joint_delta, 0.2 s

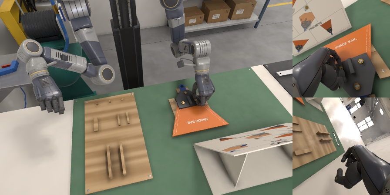R joints -9 38 59 118 18 -113 -76, 457 -335 136, 38 -12 -92, 82 51 26, 10, tips 18 29 106, 18 65 108, 6 43 74, -10 40 66, -21 39 59. L joints 67 14 -62 116 15 -86 14, 448 236 12, -1 -15 -99, -99 -16 3, 3, tips 17 -34 107, 20 -61 107, 6 -43 72, -9 -40 64, -22 -39 58. Torso joints 626. Base. Camera 909 -79 699, -61 11 -78, 22 98 -3

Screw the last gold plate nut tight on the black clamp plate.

R500501499499499499501501t500500501i500500500m500500500r500500499l500500500 L448512485507396457675497t502496497i499504498m500500502r499500501l500500501 B500500500
